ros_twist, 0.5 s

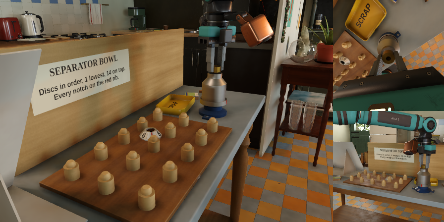R 365 -554 152, 0 0 -100, -67 -74 0, 32. Camera 334 259 306, 21 -91 -35, -98 -22 -1

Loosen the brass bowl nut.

twist: {linear: {x: 0.000, y: 0.000, z: 0.000}, angular: {x: 0.00, y: 0.00, z: 1.57}}
gripper: {position: 0.000}
